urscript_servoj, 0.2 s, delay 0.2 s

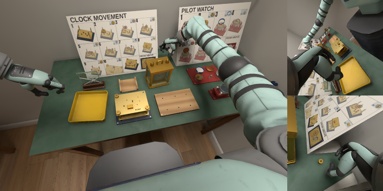R joints 63 42 -35 43 111 -78 -18, 647 -273 68, -11 12 -99, 74 67 0, 15, tips 14 20 90, 14 59 92, 6 36 62. L joints 62 90 -49 124 145 -73 -26, 363 218 212, 0 0 -100, 0 100 0, 13, tips 14 -22 91, 14 -57 92, 6 -36 62. Torso joints 271. Base. Head -12 53. Camera 114 -15 533, 50 -12 -86, -21 -98 2
servoj([1.1075, 0.7247, -0.6159, 0.7569, 1.9450, -1.3679, -0.3057]) # right
rq_move(206) # right
set_thumb([0.014, 0.020, 0.090]) # right
set_index([0.014, 0.059, 0.092]) # right
set_middle([0.006, 0.036, 0.062]) # right
servoj([1.0903, 1.5751, -0.8543, 2.1634, 2.5306, -1.2768, -0.4543]) # left
rq_move(215) # left
set_thumb([0.014, -0.022, 0.091]) # left
set_index([0.014, -0.057, 0.092]) # left
set_middle([0.006, -0.036, 0.062]) # left
set_torso([0.271])
set_base([0.000, 0.000, 0.0000])
set_head([-0.2079, 0.9313])

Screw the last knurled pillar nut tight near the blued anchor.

servoj([1.0591, 0.7008, -0.6197, 0.7809, 1.9054, -1.3045, -0.3262]) # right
servoj([1.0928, 1.5724, -0.8559, 2.1599, 2.5320, -1.2825, -0.4534]) # left
set_thumb([0.015, -0.021, 0.091]) # left
set_base([0.000, 0.000, 0.0003])
